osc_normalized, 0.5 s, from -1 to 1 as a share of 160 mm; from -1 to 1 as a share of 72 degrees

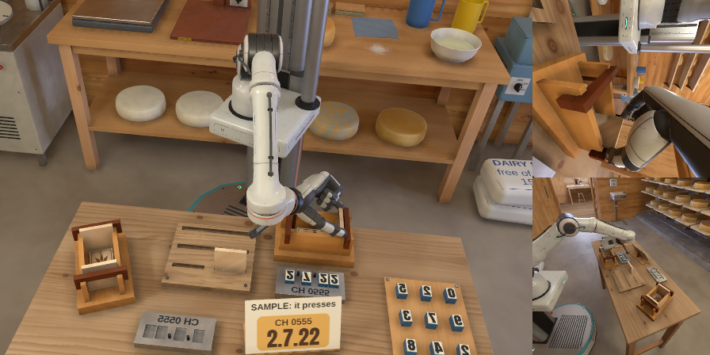R 457 458 123, -32 74 -59, -92 -39 1, 48, tips 21 20 177, 22 114 178, 9 65 89, -14 61 80, -31 59 73. Base. Camera 1403 645 1074, -69 -30 -66, -44 90 6

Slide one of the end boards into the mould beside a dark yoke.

[0.000, 0.003, -0.041, 0.000, 0.000, 0.000, 0.51, -0.011, -0.176, 0.044, -0.019, 0.178, 0.044, 0.000, 0.000, 0.000, 0.000, 0.000, 0.000, 0.000, 0.000, 0.000, 0.000, 0.000, 0.000]
